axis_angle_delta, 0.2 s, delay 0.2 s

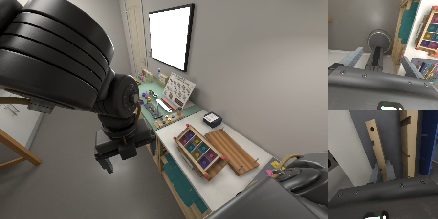R -57 -479 898, -1 0 -100, 14 -99 0, 16. L 316 -19 1285, 0 0 -100, 0 -100 0, 110. Base. Camera 130 -35 1585, 73 -32 -60, -40 -91 0

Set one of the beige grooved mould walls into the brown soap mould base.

right position: 0.0 0.0 0.6; gripper: 0.0
left position: 0.0 0.0 0.0
base: 0.0 0.0 0.0
